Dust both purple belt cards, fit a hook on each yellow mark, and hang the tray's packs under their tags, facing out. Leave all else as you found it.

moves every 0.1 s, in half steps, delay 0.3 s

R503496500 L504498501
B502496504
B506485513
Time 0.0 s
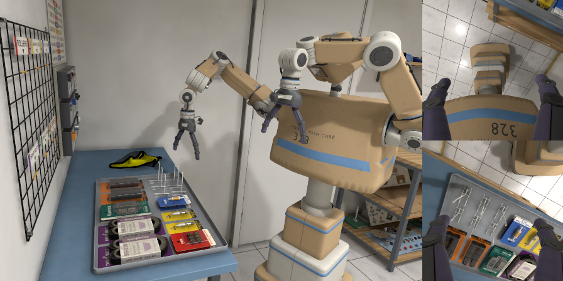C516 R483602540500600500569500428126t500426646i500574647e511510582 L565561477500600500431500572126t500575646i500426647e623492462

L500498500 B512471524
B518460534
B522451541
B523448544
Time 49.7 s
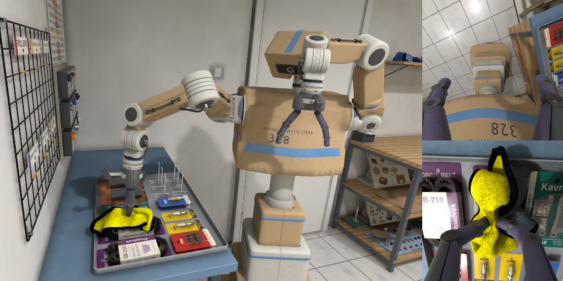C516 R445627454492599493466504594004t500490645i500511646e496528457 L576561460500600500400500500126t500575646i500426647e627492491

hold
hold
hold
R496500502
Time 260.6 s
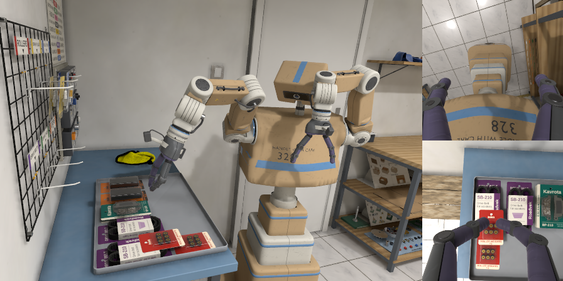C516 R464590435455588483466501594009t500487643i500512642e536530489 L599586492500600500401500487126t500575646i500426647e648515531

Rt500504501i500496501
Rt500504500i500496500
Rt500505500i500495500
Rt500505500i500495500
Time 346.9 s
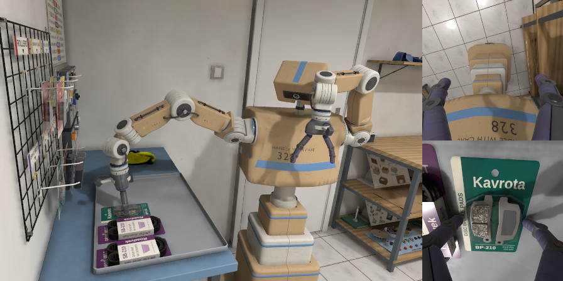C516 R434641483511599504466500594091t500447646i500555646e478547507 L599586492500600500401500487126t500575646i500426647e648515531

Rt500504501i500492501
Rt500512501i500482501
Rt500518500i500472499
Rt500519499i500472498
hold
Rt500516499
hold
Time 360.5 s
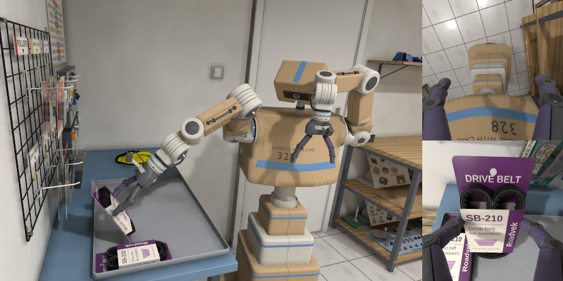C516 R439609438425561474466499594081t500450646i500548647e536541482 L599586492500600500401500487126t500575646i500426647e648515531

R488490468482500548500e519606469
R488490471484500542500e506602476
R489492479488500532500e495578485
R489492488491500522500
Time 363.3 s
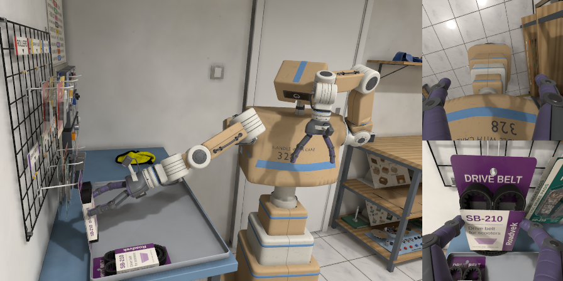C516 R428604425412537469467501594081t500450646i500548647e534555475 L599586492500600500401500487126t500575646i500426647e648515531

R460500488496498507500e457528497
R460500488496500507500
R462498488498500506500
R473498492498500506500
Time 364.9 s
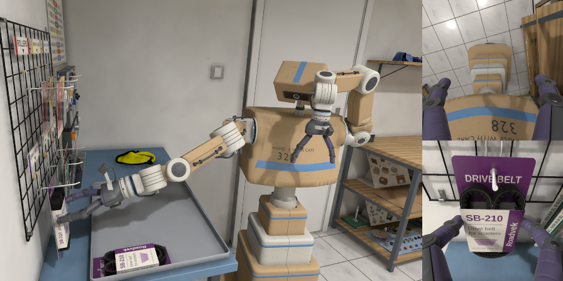C516 R413606419410529468467502594086t500448646i500550647e520566474 L599586492500600500401500487126t500575646i500426647e648515531

Rt500498500i500503500
Rt500501500
hold
hold
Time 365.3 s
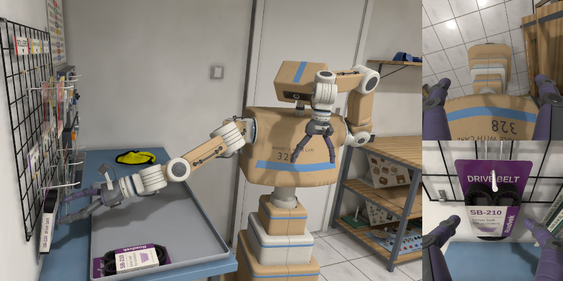C516 R414606419410529468467502594098t500442646i500556647e520566474 L599586492500600500401500487126t500575646i500426647e648515531

hold
R502498504
hold
R504498504
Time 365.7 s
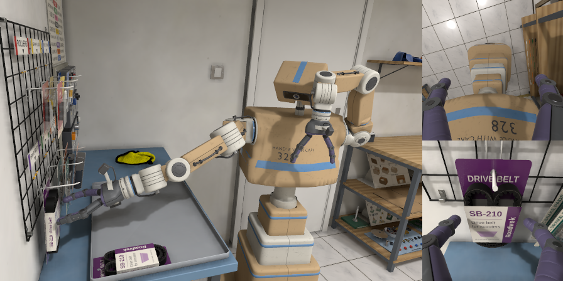C516 R413606419410529468467502594097t500443646i500557647e520566474 L599586492500600500401500487126t500575646i500426647e648515531

R513496506
R526496513
R545496519
R561496528
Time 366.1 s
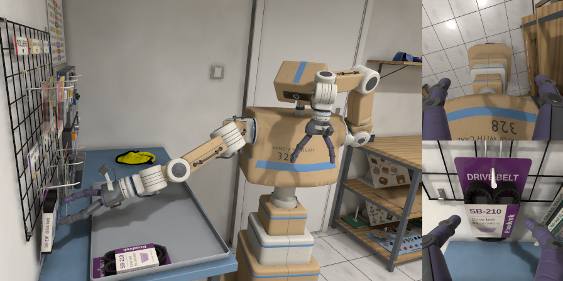C516 R414606420410529468467502594097t500443646i500557647e521566474 L599586492500600500401500487126t500575646i500426647e648515531

R568500541501500493500e556460507
R561506554503502481500
R540514570505504470500
R518520583507506458500
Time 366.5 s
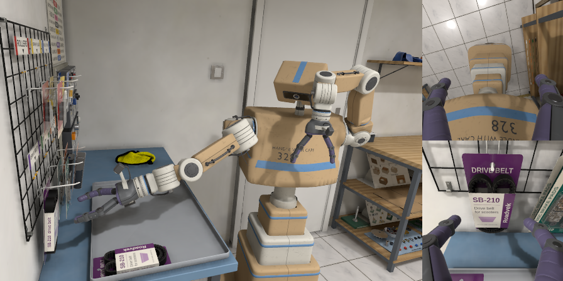C516 R424607424410529467467502594097t500443646i500557647e530563474 L599586492500600500401500487126t500575646i500426647e648515531

R501526595508508449500
R496528601509508444500e423414547
R492530602509508441500
R492530600511510443500
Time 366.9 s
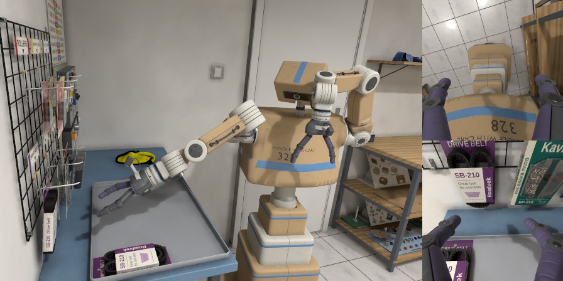C516 R431612442421555472471507596097t500443646i500557647e532544480 L599586492500600500401500487126t500575646i500426647e648515531

R490530598514510443500
R492530600514510443500
R490532601514512443500e388494563
R489532600515512444500
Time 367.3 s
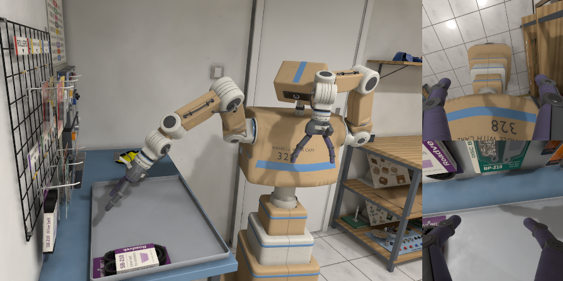C516 R430620463448584483482509598097t500443646i500557647e513531491 L599586492500600500401500487126t500575646i500426647e648515531

R490530593515512449500
R492526578513510458500
R496516555510508471500
R498508536506504481500
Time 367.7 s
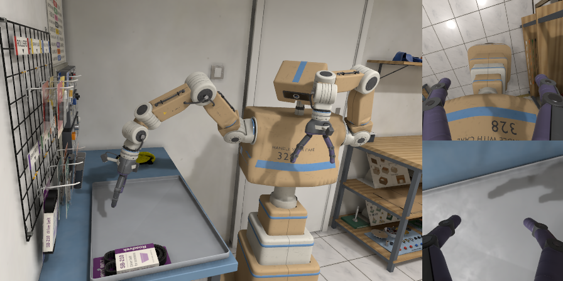C516 R428628484484599495493504600097t500443646i500557647e491532504 L599586492500600500401500487126t500575646i500426647e648515530

R501502520
R502498507
hold
hold
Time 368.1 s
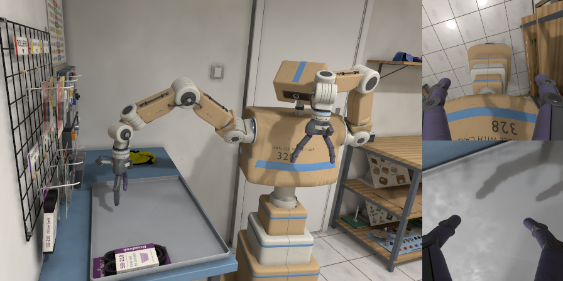C516 R428631492500600500497500600097t500443646i500557647e482536510 L599586492500600500401500487126t500575646i500426647e648515530

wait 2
B500500504
B500500516
B501500533
B502499548
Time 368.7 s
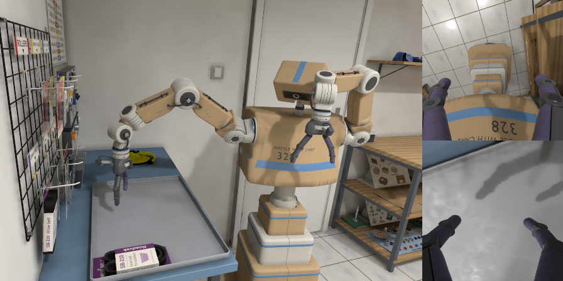C516 R428631492500600500497500600097t500443646i500557647e482536510 L599586492500600500401500487126t500575646i500426647e648515531

B502499559
B502500566
B502500566
B501499563
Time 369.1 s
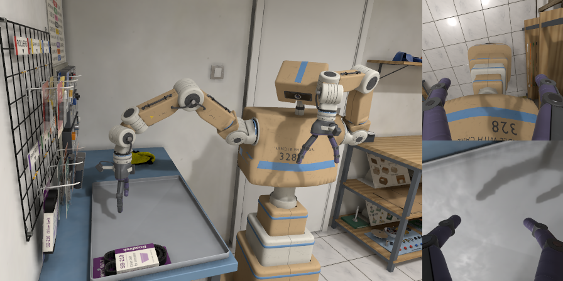C516 R437631473500600500486500599097t500443646i500557647e490536494 L607586491500600500403500476126t500575646i500426647e652515537

B501499553
B501500540
B501500522
hold
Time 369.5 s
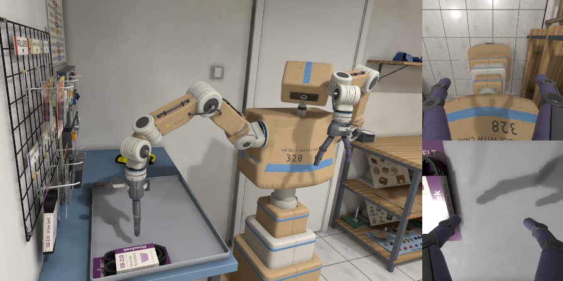C516 R456631443500600500468500595097t500443646i500557647e504536475 L620586493500600500409500458126t500575646i500426647e656515546

hold
hold
hold
hold
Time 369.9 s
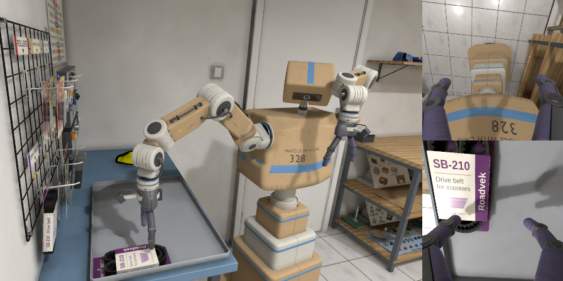C516 R463631435500600500462500593097t500443646i500557647e507537471 L624586494500600500412500453126t500575646i500426647e656515548

R490498496
R477500487
R463502478500502500500
R457502473
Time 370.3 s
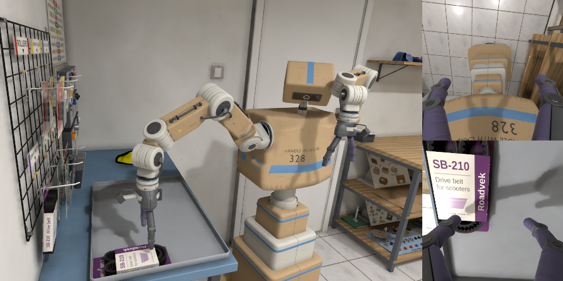C516 R462631434500600500462500593097t500443646i500557647e507537471 L624586494500600500412500453126t500575646i500426647e656515548

R462502477
R471500485
R485498492
hold
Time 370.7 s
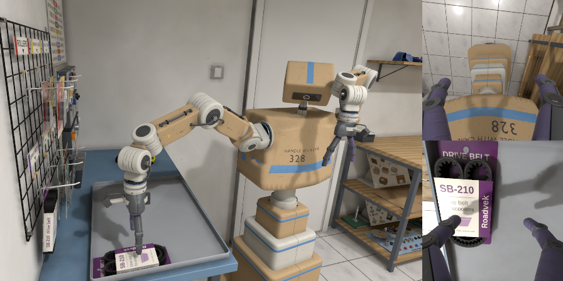C516 R454632429500600501463500593097t500443646i500557647e498546471 L624586494500600500412500453126t500575646i500426647e656515548

hold
hold
hold
hold
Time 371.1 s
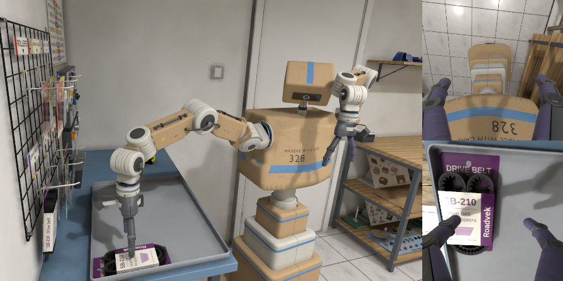C516 R452632428500600500463500593097t500443646i500557647e497549471 L624586494500600500412500453126t500575646i500426647e657515548

R503496503
R504496501
hold
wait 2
R504496493497502503500
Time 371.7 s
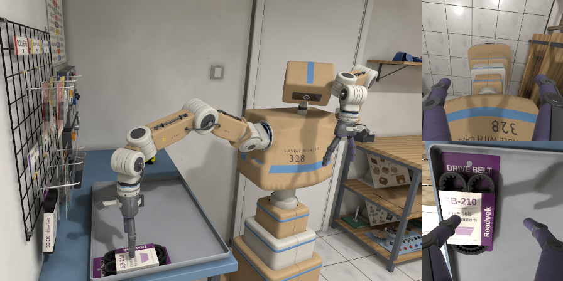C516 R452632427500600500463500593097t500443646i500557647e497548471 L624586494500600500412500453126t500575646i500426647e656515548

R507496480496502507500
R511496470496502510500
R512496465495502512500
R511496467495502512500
R508496475496502510500
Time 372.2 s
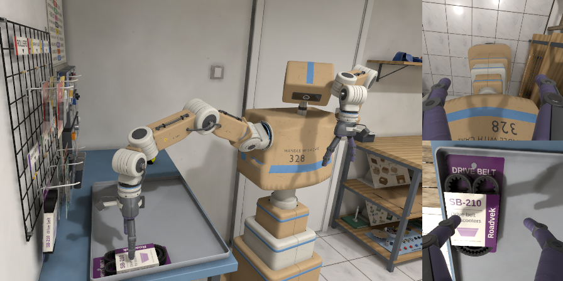C516 R453632424496600499464500593097t500443646i500557647e499549469 L624586494500600500412500453126t500575646i500426647e656515548

R503496487
R501496499
hold
hold
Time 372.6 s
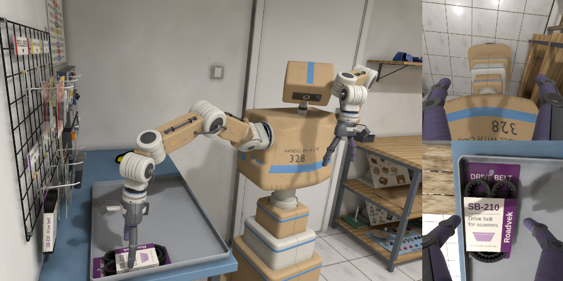C516 R454632417489599496465499594097t500443646i500557647e503549466 L624586494500600500412500453126t500575646i500426647e656515548

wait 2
R502504504
R502514504
R500524503
R499526504
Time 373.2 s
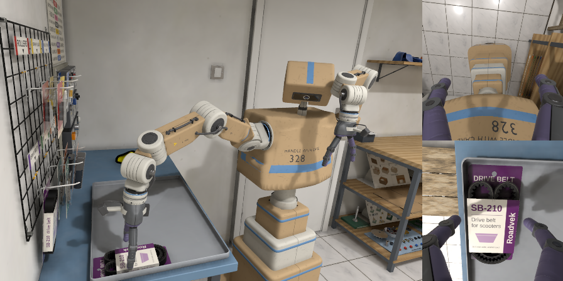C516 R454632416489599496465500594097t500443646i500557647e503549466 L624586494500600500412500453126t500575646i500426647e656515548

R500518506
R502510504
hold
Rt500503501
